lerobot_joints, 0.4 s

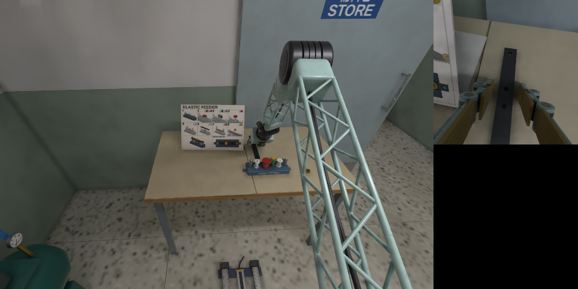R joints 8 65 88 156 10 18, 1091 -118 831, 60 -1 -80, -2 -100 0, 51. Torso joints 229. Camera 65 205 1670, 78 -5 -63, -6 -100 0
{"j1.pos": 7.6, "j2.pos": 64.6, "j3.pos": 87.7, "j4.pos": 156.0, "j5.pos": 10.1, "j6.pos": 18.3, "grip.pos": 29, "t1.pos": 229.5}

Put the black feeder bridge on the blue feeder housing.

{"j1.pos": 7.6, "j2.pos": 64.7, "j3.pos": 88.0, "j4.pos": 158.1, "j5.pos": 11.1, "j6.pos": 16.1, "grip.pos": 6, "t1.pos": 229.5}
